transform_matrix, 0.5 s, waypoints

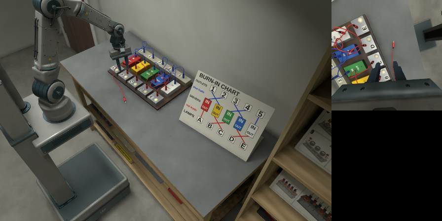R 466 -18 199, -4 -15 -99, -96 27 0, 34. Base. Camera -138 -1042 1164, 44 49 -75, 74 -67 -1
matrix: -0.263 -0.964 -0.036 0.466 -0.953 0.266 -0.146 -0.018 0.150 -0.004 -0.989 0.199; gripper: 0.034
base: 0.000 0.000 0.000

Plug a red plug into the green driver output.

matrix: -0.167 -0.973 -0.159 0.422 -0.723 0.231 -0.651 -0.037 0.670 0.006 -0.742 0.084
